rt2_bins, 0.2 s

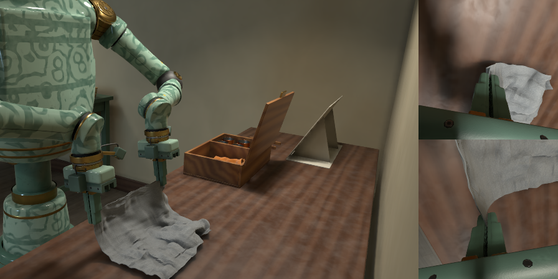R 365 -128 103, 13 -1 -99, 99 -1 13, 2. L 370 133 105, 15 -1 -99, 99 1 15, 2. Base. Camera 903 -681 516, -41 87 -28, 89 45 7

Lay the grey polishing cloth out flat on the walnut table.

0 112 128 113 128 131 128 254 112 128 113 128 131 128 255 128 128 128
